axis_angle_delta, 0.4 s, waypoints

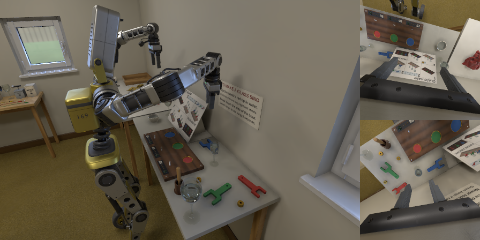R 497 -240 387, 3 13 -99, 26 96 14, 45. L 382 244 503, 0 0 -100, 0 100 0, 110. Base. Camera 57 -980 746, 32 83 -46, 92 -38 -5

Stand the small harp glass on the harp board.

right position: 1.3 -4.8 -7.0; rotation: 0.50 0.12 -0.86 31.9
left position: -0.1 0.1 0.0
base: 0.0 0.0 0.0
